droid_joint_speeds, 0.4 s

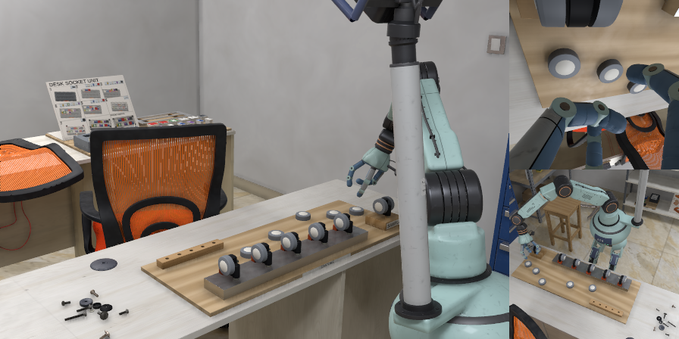R joints 45 44 75 36 61 -129, 468 -354 108, 26 31 -92, 38 84 39, 60, tips 0 24 114, 39 23 146, -39 23 147. Torso joints 214. Base. Camera -651 1129 748, 71 -64 -30, -67 -75 2

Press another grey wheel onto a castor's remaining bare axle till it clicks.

[0.14, 0.72, -0.91, 0.24, 0.61, 0.10, 0.58, 0.000, 0.000, -0.005, 0.000, 0.000, 0.000, 0.000, 0.000, 0.000, 0.000, 0.000, 0.000, 0.000]
